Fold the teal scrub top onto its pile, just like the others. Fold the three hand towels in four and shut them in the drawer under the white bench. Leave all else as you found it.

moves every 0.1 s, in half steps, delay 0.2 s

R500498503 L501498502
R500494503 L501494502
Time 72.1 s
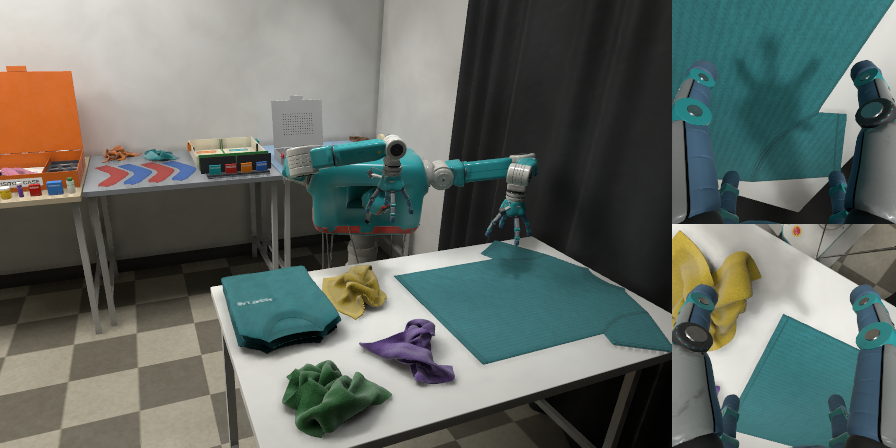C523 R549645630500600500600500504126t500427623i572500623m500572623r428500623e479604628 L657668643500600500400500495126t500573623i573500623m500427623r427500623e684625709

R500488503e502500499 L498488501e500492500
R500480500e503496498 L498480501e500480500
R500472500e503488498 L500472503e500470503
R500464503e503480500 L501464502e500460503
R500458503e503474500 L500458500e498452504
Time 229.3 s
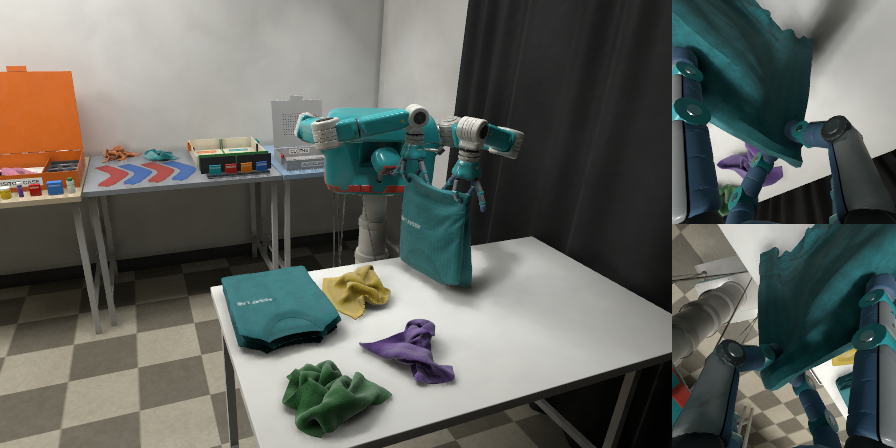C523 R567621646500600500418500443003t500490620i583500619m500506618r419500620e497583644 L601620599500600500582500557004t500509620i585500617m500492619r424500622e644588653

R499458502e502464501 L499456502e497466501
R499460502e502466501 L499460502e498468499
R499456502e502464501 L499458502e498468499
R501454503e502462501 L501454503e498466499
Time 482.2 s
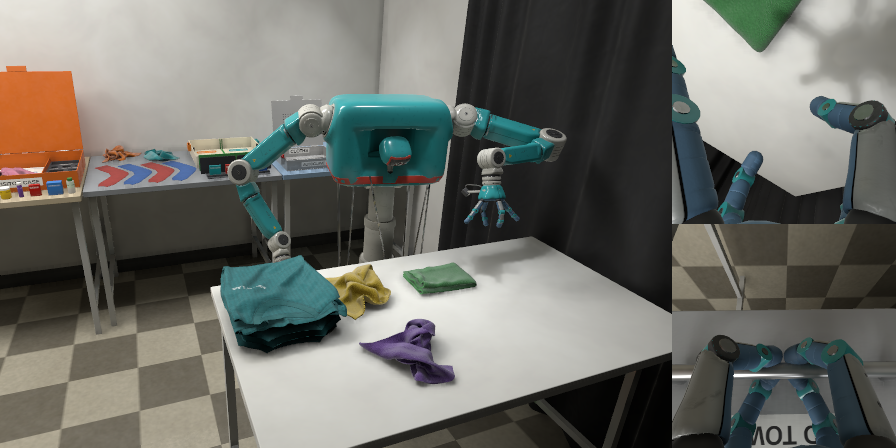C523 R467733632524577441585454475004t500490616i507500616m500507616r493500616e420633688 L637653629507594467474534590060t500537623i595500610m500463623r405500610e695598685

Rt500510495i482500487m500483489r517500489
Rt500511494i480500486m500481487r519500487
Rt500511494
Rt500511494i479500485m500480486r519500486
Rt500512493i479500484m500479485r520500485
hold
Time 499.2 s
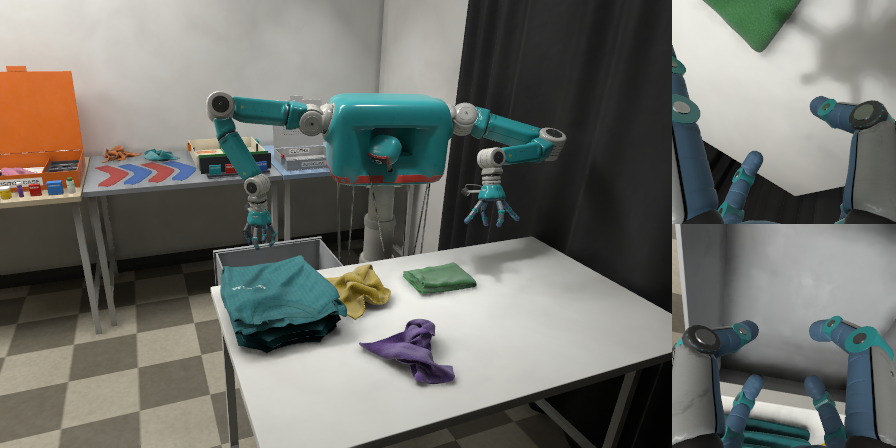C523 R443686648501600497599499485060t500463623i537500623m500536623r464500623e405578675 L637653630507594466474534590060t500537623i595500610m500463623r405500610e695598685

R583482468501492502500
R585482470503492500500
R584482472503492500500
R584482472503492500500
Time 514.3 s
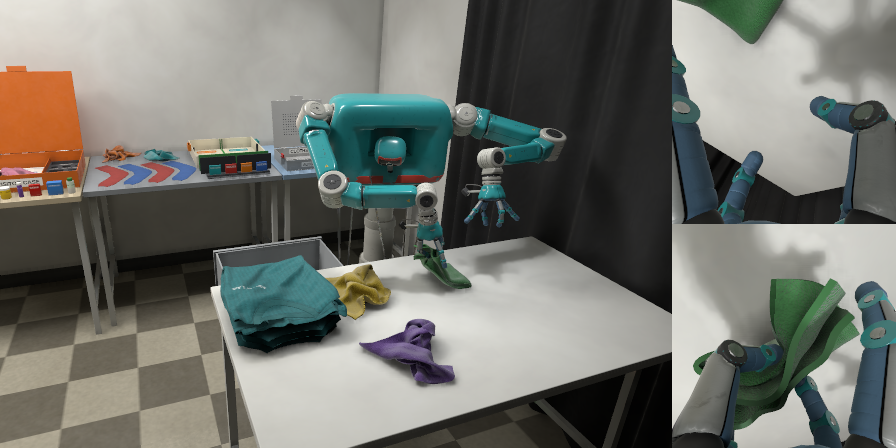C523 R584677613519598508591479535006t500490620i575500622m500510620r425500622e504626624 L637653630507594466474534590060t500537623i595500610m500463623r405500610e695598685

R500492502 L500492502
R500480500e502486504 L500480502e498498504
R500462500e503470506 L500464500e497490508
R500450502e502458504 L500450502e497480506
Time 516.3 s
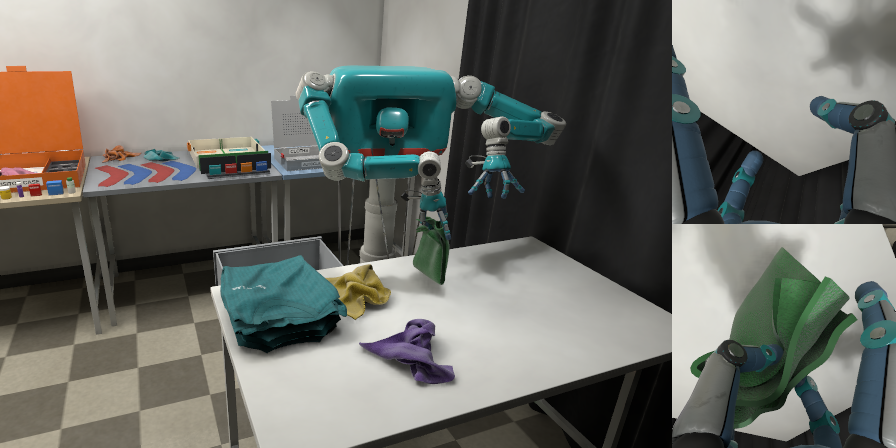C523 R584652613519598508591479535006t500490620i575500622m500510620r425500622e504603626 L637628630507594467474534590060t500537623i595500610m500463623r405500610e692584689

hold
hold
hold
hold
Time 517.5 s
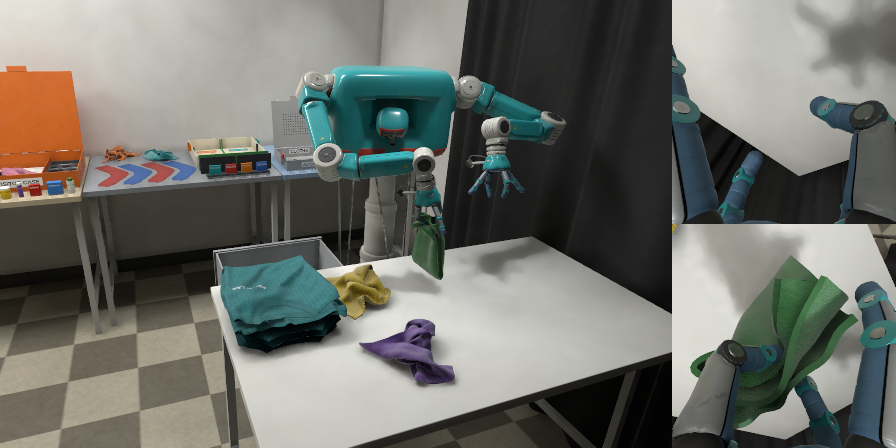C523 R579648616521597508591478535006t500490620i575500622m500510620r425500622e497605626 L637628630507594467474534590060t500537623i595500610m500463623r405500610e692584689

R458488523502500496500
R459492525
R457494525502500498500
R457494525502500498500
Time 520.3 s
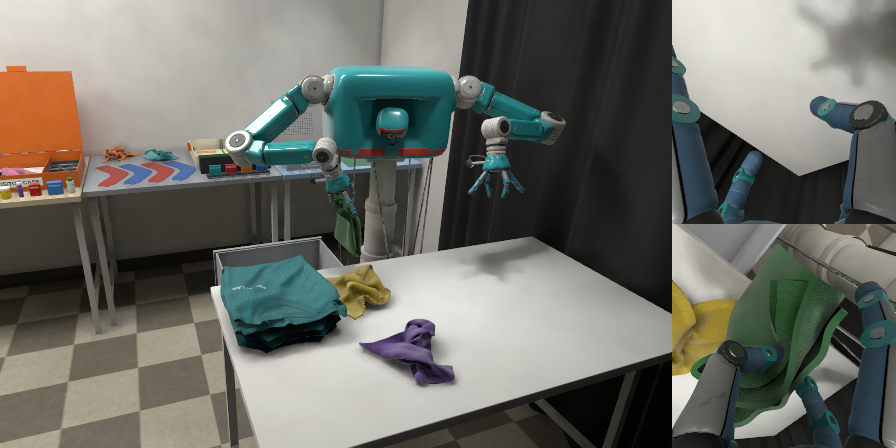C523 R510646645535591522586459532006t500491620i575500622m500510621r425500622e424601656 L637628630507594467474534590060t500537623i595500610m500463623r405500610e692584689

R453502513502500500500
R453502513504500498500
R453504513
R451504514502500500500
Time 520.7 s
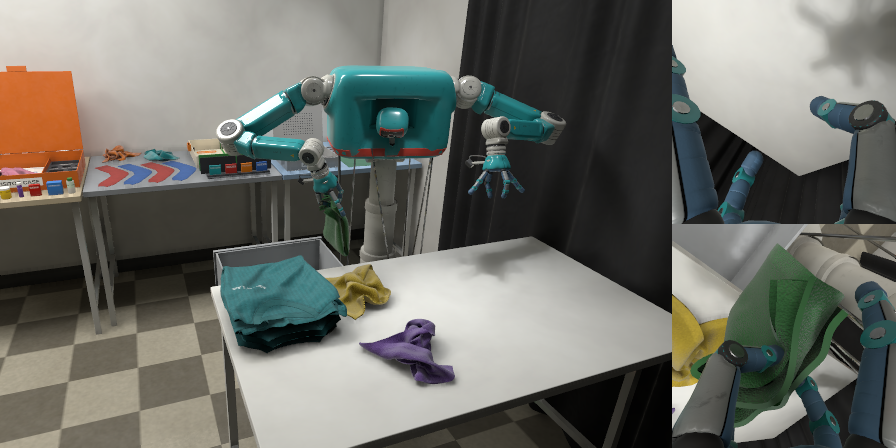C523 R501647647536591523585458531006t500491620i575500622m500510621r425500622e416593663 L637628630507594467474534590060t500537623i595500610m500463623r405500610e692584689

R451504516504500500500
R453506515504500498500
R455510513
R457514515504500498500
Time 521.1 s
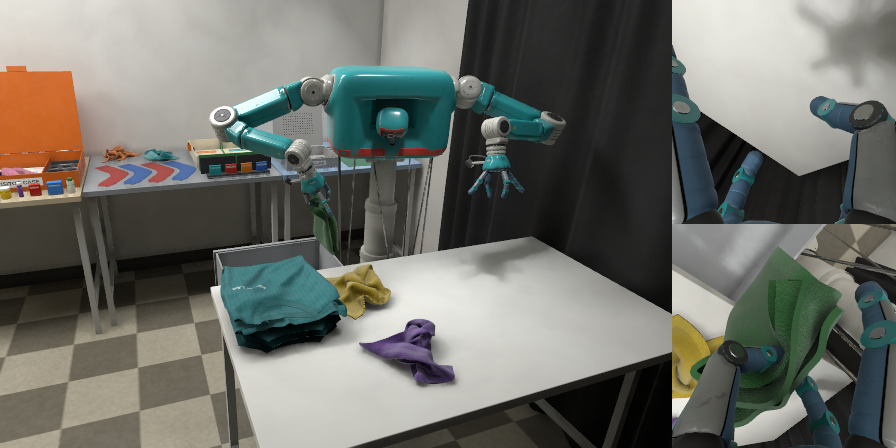C523 R491649650536590525585457530006t500491620i575500622m500510621r425500622e410583670 L637628630507594467474534590060t500537623i595500610m500463623r405500610e692584689

R462518516
R476530515498500500500e495500525
R492540515492500503500
R501544512491502505500
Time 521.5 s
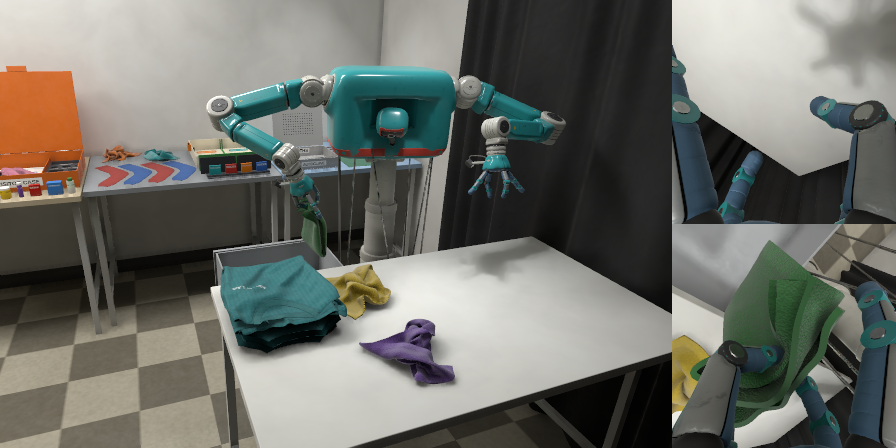C523 R483653653537589526585456530006t500491620i575500622m500510621r425500622e407578675 L637628630507594467474534590060t500537623i595500610m500463623r405500610e692584689

R505544509493502505500
R507546507492502503500
R507546507492500503500
R509544507493500505500
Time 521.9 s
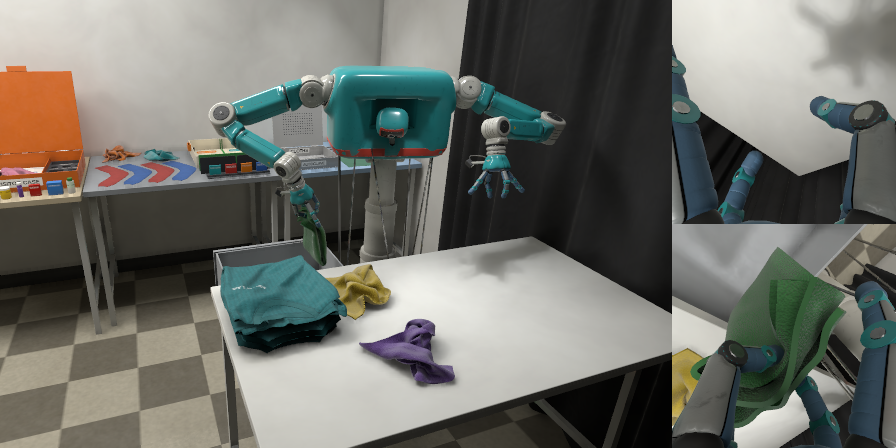C523 R484665655535592519586461532006t500491620i575500622m500510621r425500622e409586679 L637628630507594467474534590060t500537623i595500610m500463623r405500610e692584688

R511544507493502507500
R513544505493502507500
R515542506493500509500
R517542508493500509500
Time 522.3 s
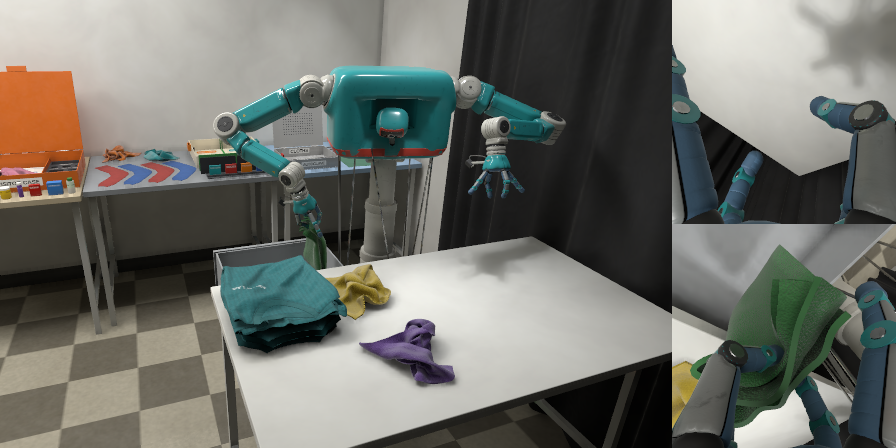C523 R486674656531594515588466533006t500491620i575500622m500510621r425500622e412594682 L637628630507594467474534590060t500537623i595500610m500463623r405500610e692584688

R521540508493500509500
R519536508495500509500
R519530504495500507500
R515522504496500504500
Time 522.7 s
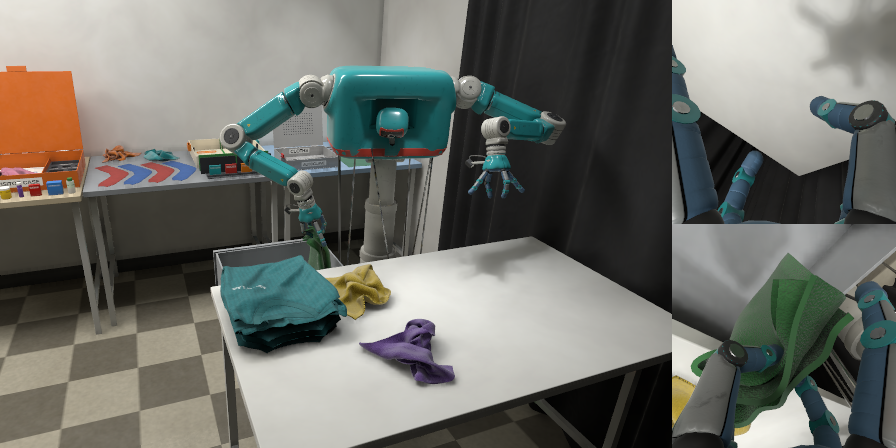C523 R489683658525596511590473535006t500490620i575500622m500510621r425500622e418604684 L637628630507594467474534590060t500537623i595500610m500463623r405500610e692584689

R510514503
R504506502498500502500
hold
R500498502
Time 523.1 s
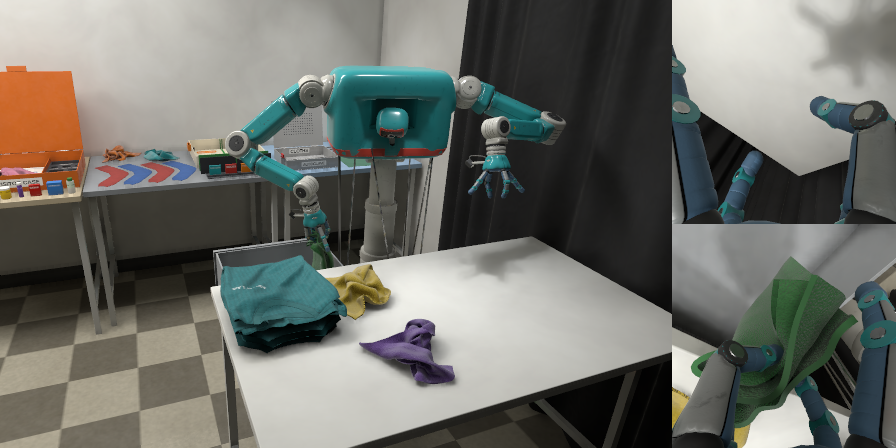C523 R492687658522597509591476535006t500490620i575500622m500510621r425500622e421608684 L637628630507594467474534590060t500537623i595500610m500463623r405500610e692584688

hold
E499500
E486502
E463507
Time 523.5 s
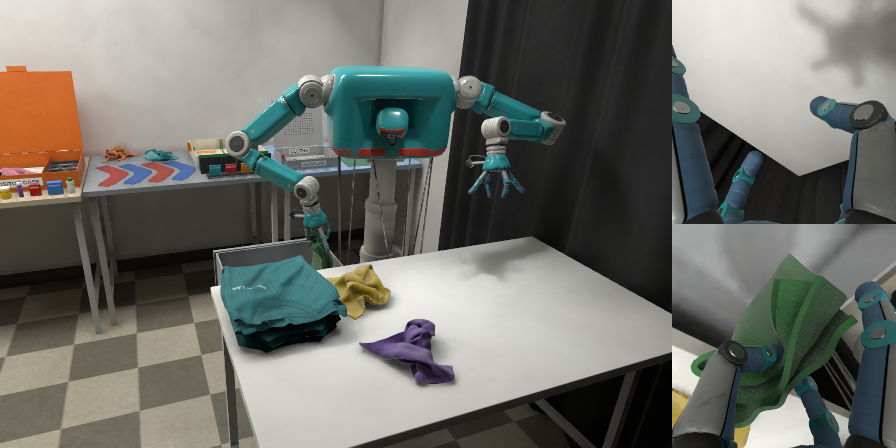C523 R492687658522597508591476535006t500490620i575500622m500510621r425500622e421608684 L637628630507594467474534590060t500537623i595500610m500463623r405500610e692584688

E440511
E434512
E449509
hold
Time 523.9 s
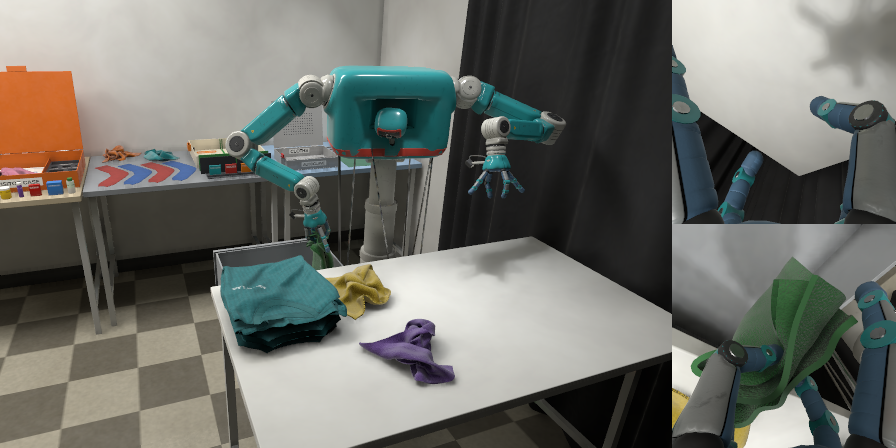C523 R492687658522597508591476535006t500490620i575500622m500510621r425500622e421608684 L637628630507594467474534590060t500537623i595500610m500463623r405500610e692584688

hold
hold
hold
hold
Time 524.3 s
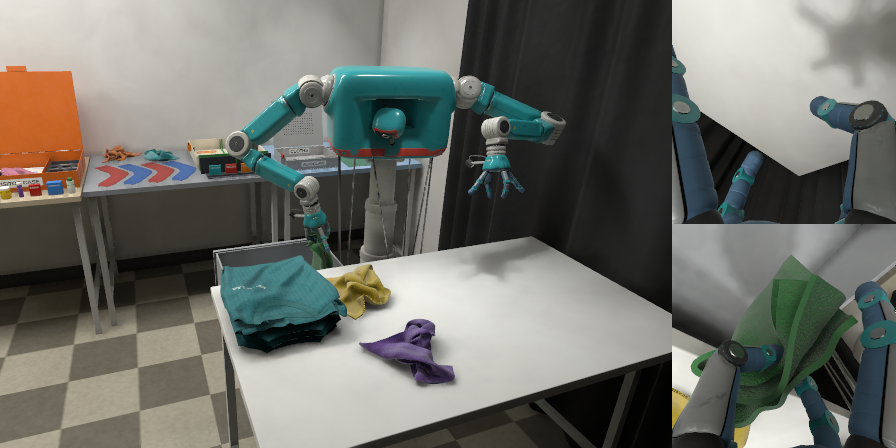C523 R492687658522597508591476535006t500490620i575500622m500510621r425500622e421608684 L637628630507594467474534590060t500537623i595500610m500463623r405500610e692584688

hold
hold
hold
hold
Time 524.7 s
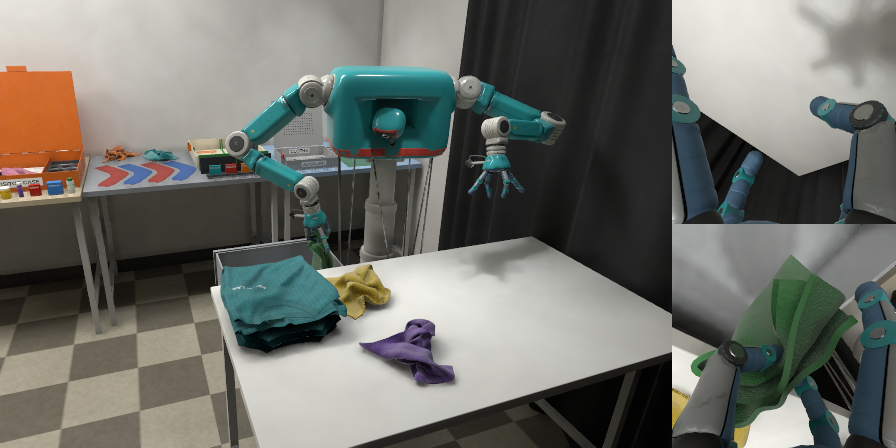C523 R492687658522597508591476535006t500490620i575500622m500510621r425500622e421608684 L637628630507594467474534590060t500537623i595500610m500463623r405500610e692584688

hold
hold
hold
hold
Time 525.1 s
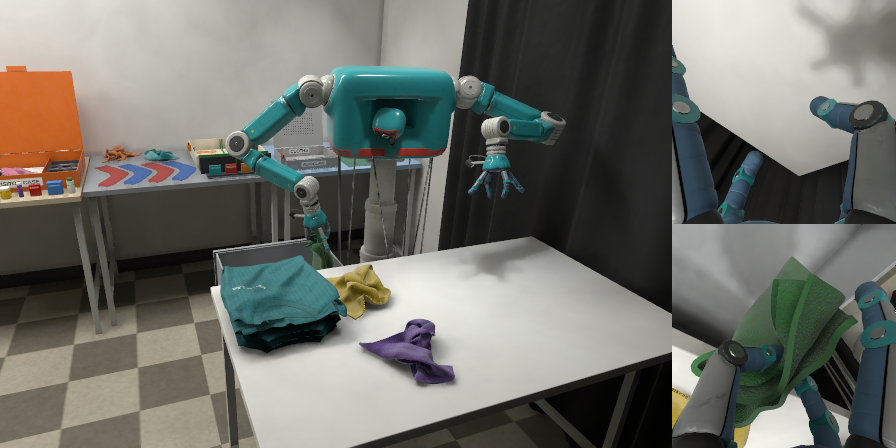C523 R492687658522597508591476535006t500490620i575500622m500510621r425500622e421608684 L637628630507594467474534590060t500537623i595500610m500463623r405500610e692584688

hold
hold
hold
hold
hold
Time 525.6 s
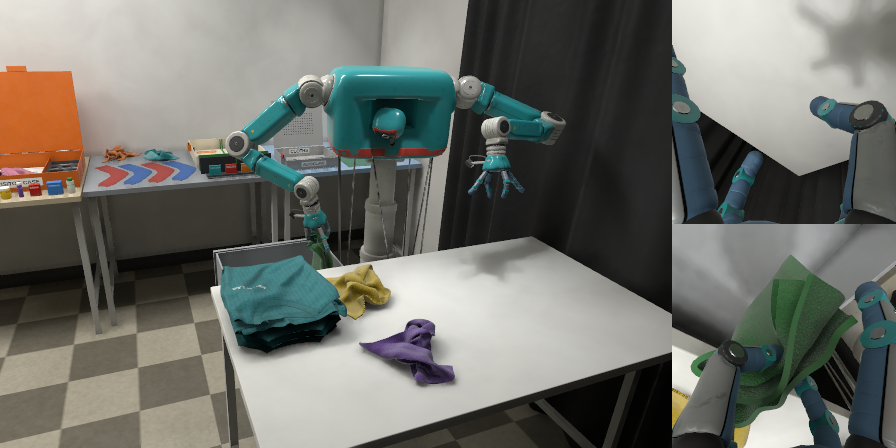C523 R492687658522597508591476535006t500490620i575500622m500510621r425500622e421608684 L637628630507594467474534590060t500537623i595500610m500463623r405500610e692584688

hold
R503500503
R509504505
R514510507
R517514508499500503500
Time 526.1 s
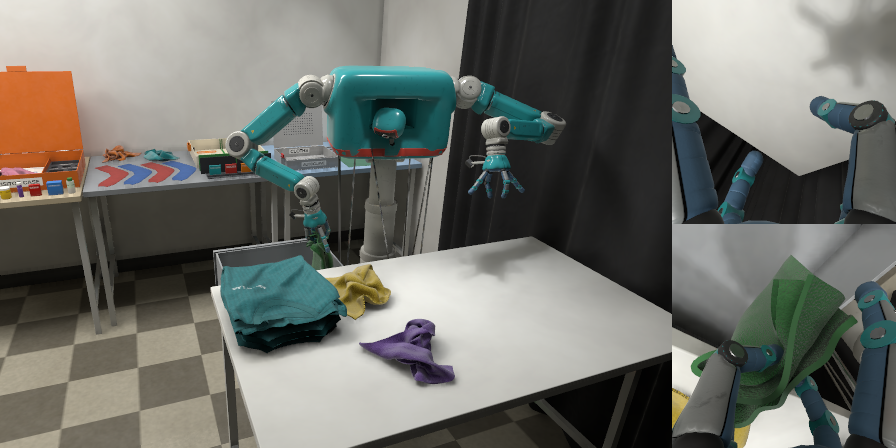C523 R492688659522597509591476535006t500490620i575500622m500510621r425500622e421609685 L637628630507594467474534590060t500537623i595500610m500463623r405500610e692584688

R517520510
R517526510499500503500
R517528510499500503500
R512530508499500503500
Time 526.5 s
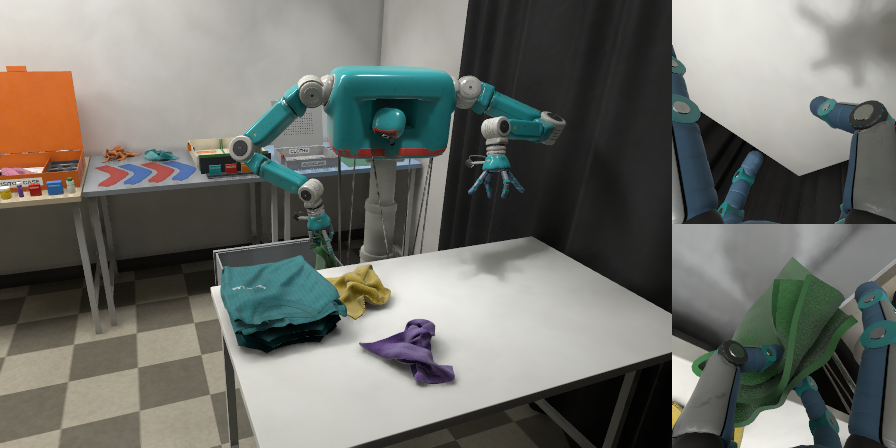C523 R496693660521597508591478535006t500490620i575500622m500510621r425500622e425613686 L637628630507594467474534590060t500537623i595500610m500463623r405500610e692584688

R504532505
R498532501
R491532495
R487530495499500498500e506506504
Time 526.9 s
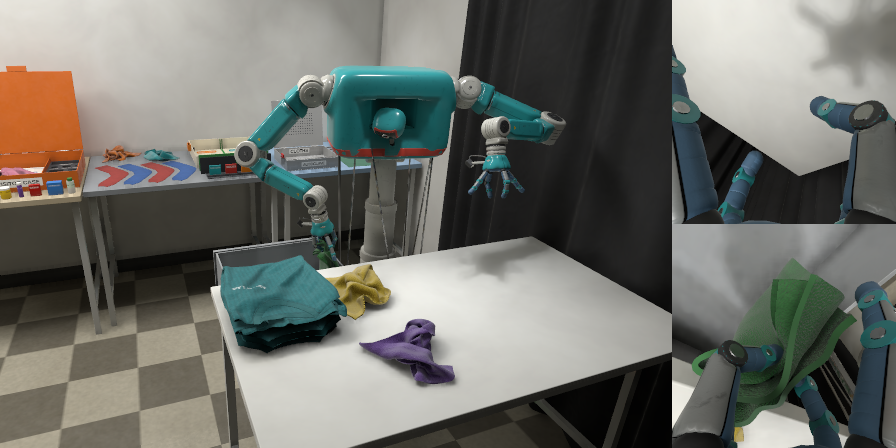C523 R498699661520598508591479535006t500490620i575500622m500510621r425500622e429617686 L637628630507594467474534590060t500537623i595500610m500463623r405500610e692584688

R482528495501500497500
R480528494501500497500
R478526490501500497500
R478524490501500497500
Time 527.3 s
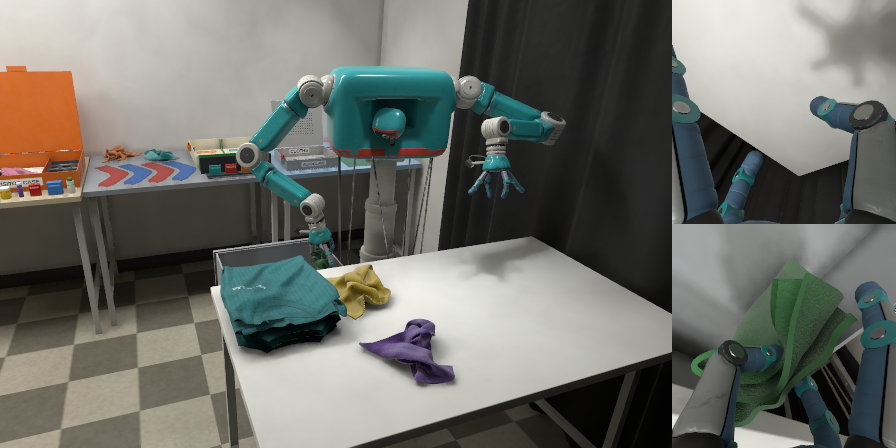C523 R494706660521597508591478535006t500490620i575500622m500510621r425500622e429617686 L637628630507594467474534590060t500537623i595500610m500463623r405500610e692584688

R476522491500500496500
R474522491500500496500
R474522491501500497500
R474522490501500497500
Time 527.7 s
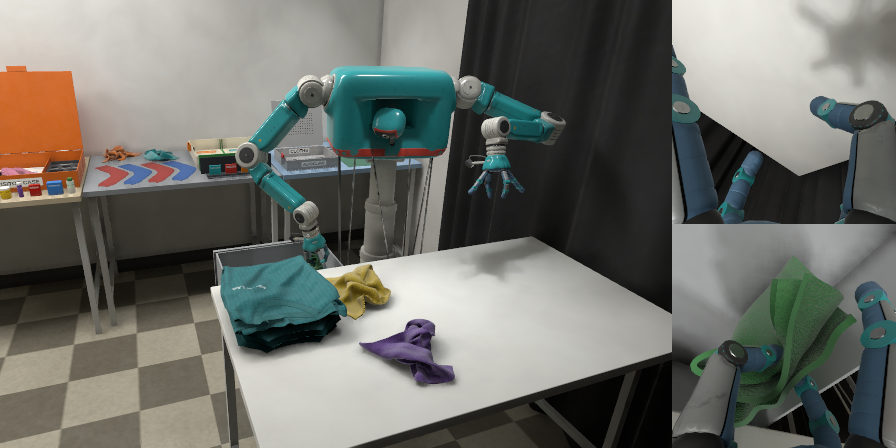C523 R490712658524597509590475535006t500490620i575500622m500510621r425500622e429617684 L637628630507594467474534590060t500537623i595500610m500463623r405500610e692584688

R474522490501500497500
R474522490503500497500
R474522490502500495500
R475522487
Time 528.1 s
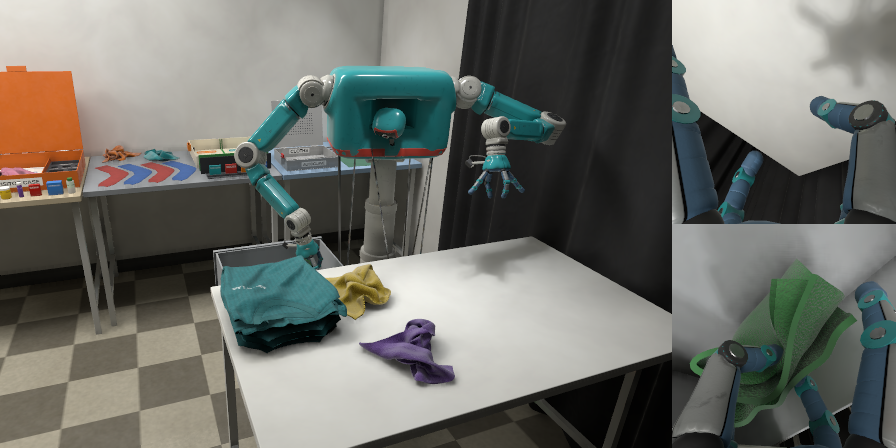C523 R484718655526596510590472534006t500490620i575500622m500510621r425500622e429616681 L637628630507594467474534590060t500537623i595500610m500463623r405500610e692584688

R477522486500500496500
R477522488502500495500
R475522487
R475522487501500497500
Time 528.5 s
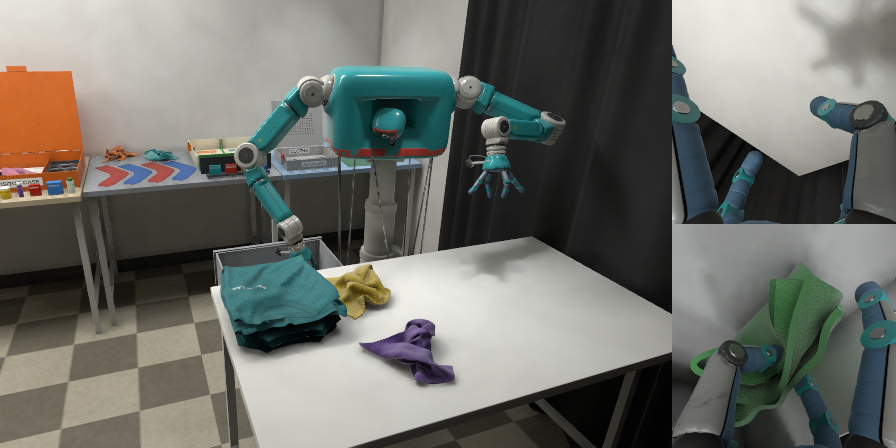C523 R479722653529595511589469534006t500491620i575500622m500510621r425500622e430616678 L637628630507594467474534590060t500537623i595500610m500463623r405500610e692584688

R476522489502500495500
R477520488t500518488
R475520487501500497500
R473520488500500496500
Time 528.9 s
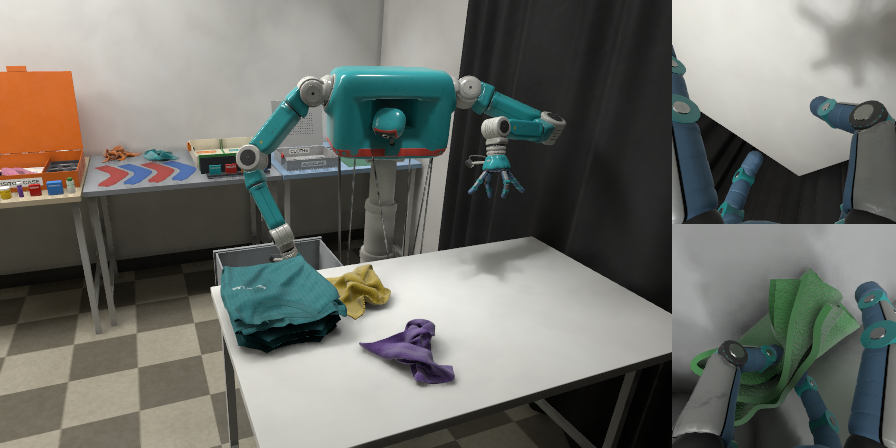C523 R473728650532594512588466534006t500491620i575500622m500510621r425500622e432618675 L637628630507594467474534590060t500537623i595500610m500463623r405500610e692584688

R476520489502500495500
R475522487
R473522488501498497500
R474522490502498495500
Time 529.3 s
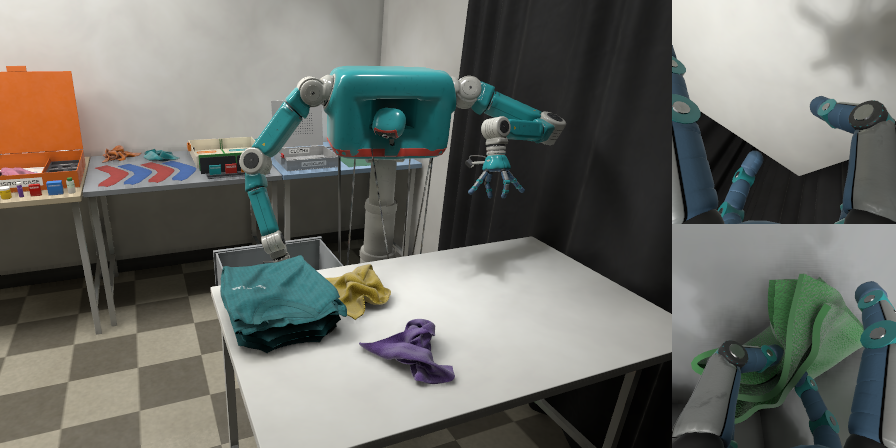C523 R468732647535593513587463533006t500491620i575500622m500510621r425500622e436621674 L637628630507594467474534590060t500537623i595500610m500463623r405500610e692584688

R477520493
R482516493501500497500m500472478
R485512496501500497500
R490508498501500497500
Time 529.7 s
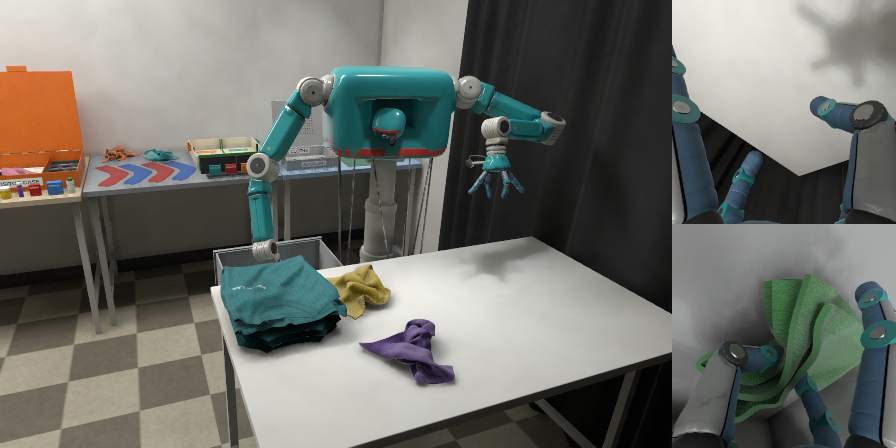C523 R463738645538591515585460533006t500491620i575500622m500510621r425500622e443625671 L637628630507594467474534590060t500537623i595500610m500463623r405500610e692584688

hold
hold
R498498501
hold
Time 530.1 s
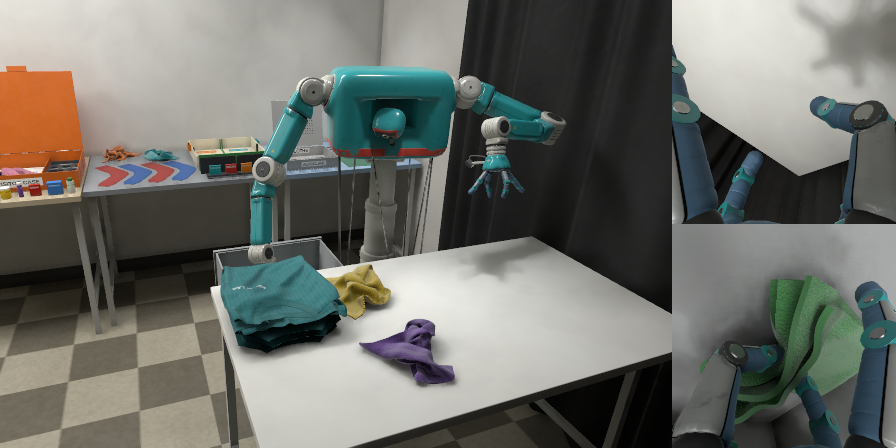C523 R461739645539591515585458533006t500491620i575500622m500510621r425500622e447626670 L637628630507594467474534590060t500537623i595500610m500463623r405500610e692584688

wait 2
R498498501t500516489i501500500m500474480r499500499
Rt500507495i508500496m500485490r491500496
R497500499t500494501i513500493m500503499r484500491
R495500498t500491503i515500491m500508502r485500491
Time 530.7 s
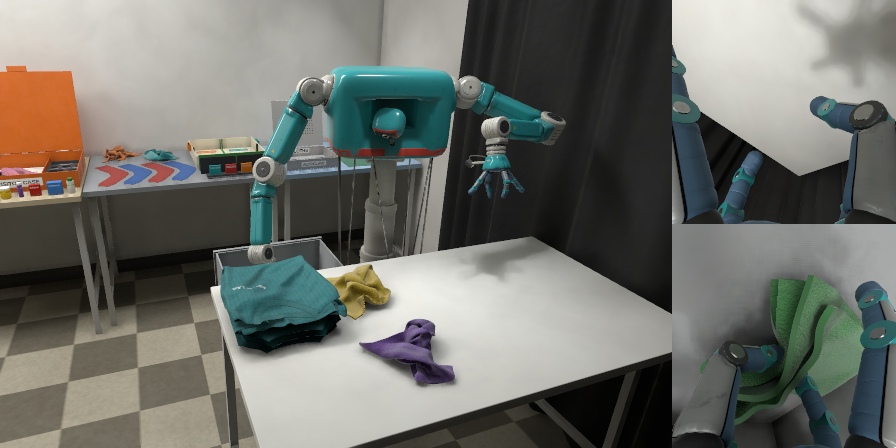C523 R461739644539591515585458533007t500490621i579500620m500510621r420500620e447626670 L637628630507594467474534590060t500537623i595500610m500463623r405500610e692584688

R496500500t500485503i513500491m500516502r487500490
R496500500t500490502i510500492m500512502
Rt500492500i506500495m500510501
R495498498m500504500
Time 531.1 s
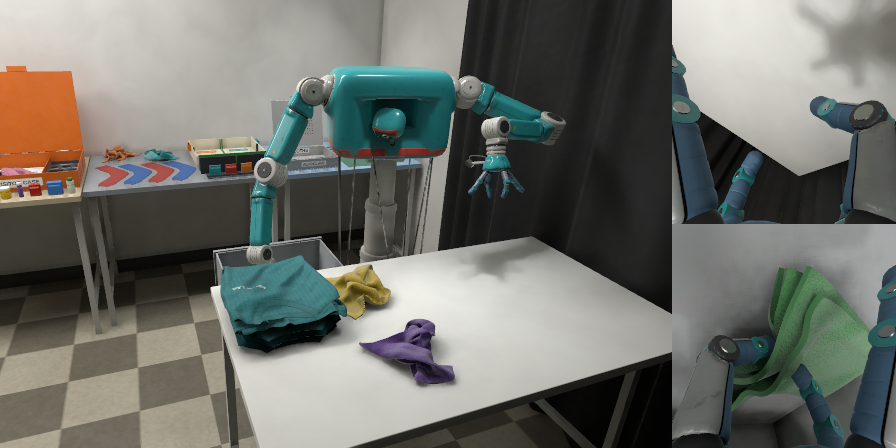C523 R460740644539591515585458533032t500477624i593500611m500522623r406500610e449627668 L637628630507594467474534590060t500537623i595500610m500463623r405500610e692584688

R492498497t500499500
R488496497499500503500
R481496495497500508500
R473498492496500511500
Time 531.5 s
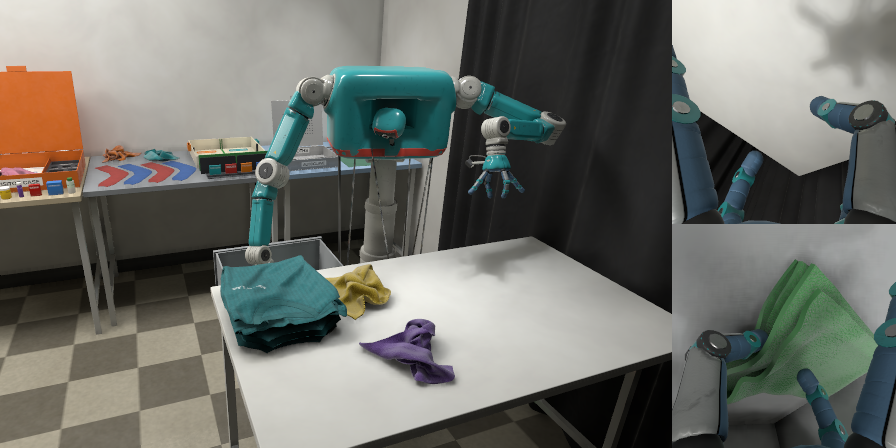C523 R459740643538591515585459533038t500474623i596500608m500526623r404500608e449627668 L637628630507594467474534590060t500537623i595500610m500463623r405500610e692584688

R469498489495500513500
R465496489495500513500
R463494490495500513500
R464490492495500513500
